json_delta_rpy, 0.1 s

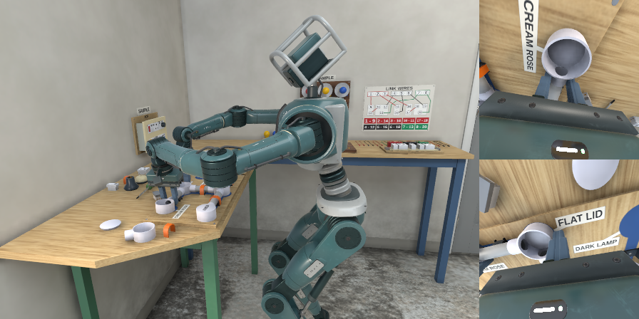R 516 79 881, 0 -2 -100, 1 -100 2, 0. L 512 246 881, 0 -21 -98, 100 3 0, 29. Base. Camera 59 1099 1277, 22 -94 -26, -98 -21 -4

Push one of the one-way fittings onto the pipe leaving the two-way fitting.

{"right": {"position": {"x": -0.4, "y": 3.0, "z": 0.1}}, "left": {"position": {"x": 0.1, "y": -1.5, "z": 0.0}, "grip": 0.00}}
